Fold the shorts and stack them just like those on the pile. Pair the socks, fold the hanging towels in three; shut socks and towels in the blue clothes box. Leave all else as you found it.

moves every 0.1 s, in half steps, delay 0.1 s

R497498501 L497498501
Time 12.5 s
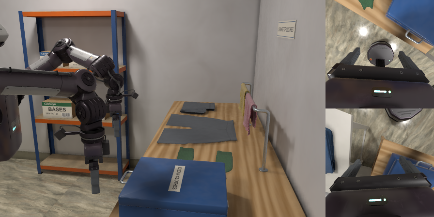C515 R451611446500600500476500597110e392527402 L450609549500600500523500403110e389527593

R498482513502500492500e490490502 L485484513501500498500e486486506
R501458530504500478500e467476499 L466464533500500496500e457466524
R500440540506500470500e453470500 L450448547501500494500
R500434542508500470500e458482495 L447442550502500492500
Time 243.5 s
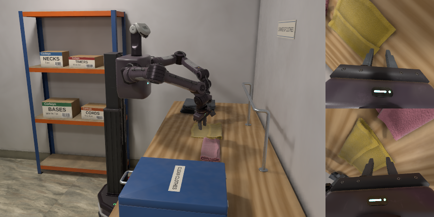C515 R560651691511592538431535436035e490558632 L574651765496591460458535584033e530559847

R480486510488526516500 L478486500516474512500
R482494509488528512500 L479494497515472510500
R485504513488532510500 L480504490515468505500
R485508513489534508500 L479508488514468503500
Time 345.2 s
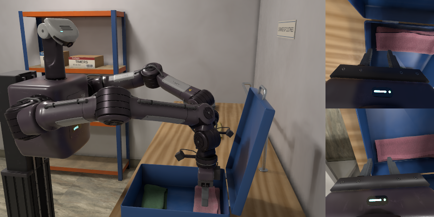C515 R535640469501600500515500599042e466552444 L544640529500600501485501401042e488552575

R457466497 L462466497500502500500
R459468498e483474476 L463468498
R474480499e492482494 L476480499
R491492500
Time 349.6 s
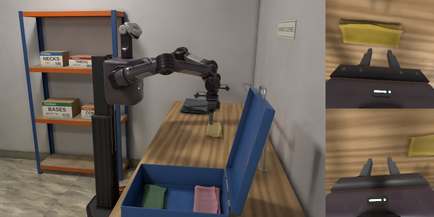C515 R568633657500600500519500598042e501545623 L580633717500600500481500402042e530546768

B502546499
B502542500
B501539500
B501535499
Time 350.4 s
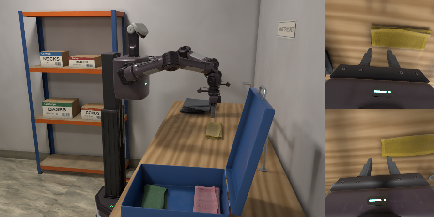C515 R576633689500600500519500598042e509545657 L587633749500600500481501402042e538546801

B500513500
B500508500
hold
hold
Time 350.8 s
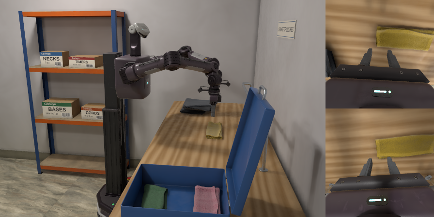C515 R577633694500600500519500598042e510545663 L588633754500600500481500402042e539546807

hold
hold
hold
hold
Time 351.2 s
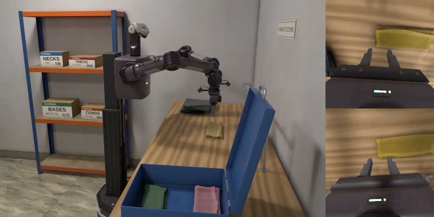C515 R577633693500600500519500598042e510545662 L588633753500600501481501402042e539546807

R499520502 L499520502498500499500
R502544501503500499500 L502544501497500501500
R504554500 L505554503496500503500
R505552498503502499500 L505552503496500500500
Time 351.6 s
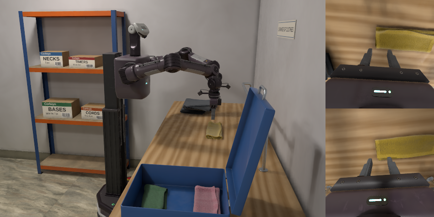C515 R577639693500600501519499598042e511548662 L589639753500600499481499402042e540549807

R504550502504500497500 L503550504496500500500
R501550503504500497500 L501548503496502500500
R502550501503500499500 L503548504496502500500
R503550499504500500500 L504550502496500500500
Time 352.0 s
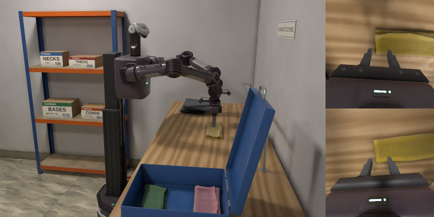C515 R579651694501600504519496598042e513555662 L590651754499600496480496402042e541556808

R502540501e508522511 L504540502e503522488
R500530500 L500530500
R497524501501500498500 L497524501498500499500
R496524500 L495524502
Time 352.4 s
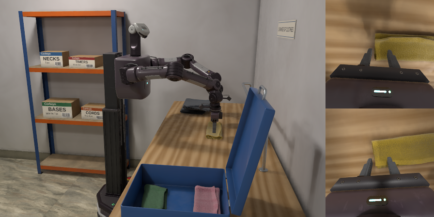C515 R580659693501600505519495598042e514560663 L591660754499600495480494402042e542561807

R497524501503500499500 L497524501
R499524502 L500524500497500501500
R498514499 L500514500
L497504501500500500500
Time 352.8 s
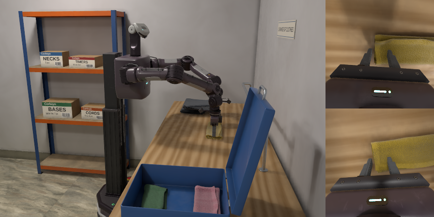C515 R580665693501600507519493598042e515564663 L592665754498600493480493402042e543565807

hold
hold
hold
R497500501 L497498501
R499500502
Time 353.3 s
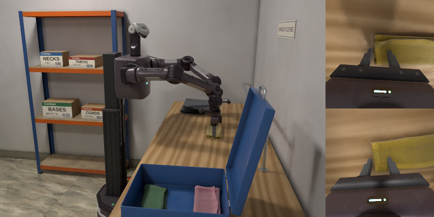C515 R580665693501600507519493598042e515564663 L591665754498600493480493402042e543565807

R499500502
hold
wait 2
R497500501 L497500501
R497504501 L497504501
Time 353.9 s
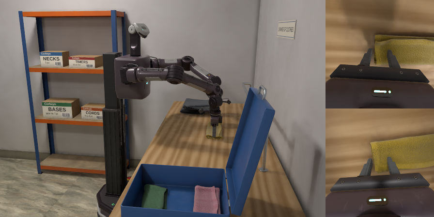C515 R580665694501600507519493598042e515564663 L591665754498600493480493402042e543565807

R497506501 L497506501
R497506501 L497506501
R497506501 L498506499
R497508501
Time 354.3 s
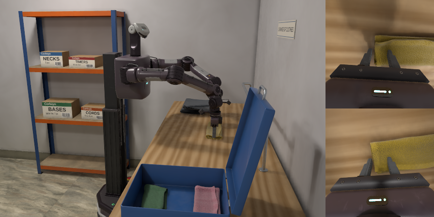C515 R580667694501600507519493598042e515565664 L591666754498600493480493402042e543566807

R497508501 L496502500
R497506501 L496502500
R497506501500500500503 L496506500
R497506501500500500503 L497506501
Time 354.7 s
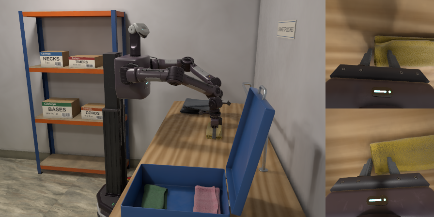C515 R580668694501600507519493598042e515566664 L591667754499600493480493402042e543566806

R497504501500500500503 L497508501
hold
R497506501500500500497 L497504501
L497504501
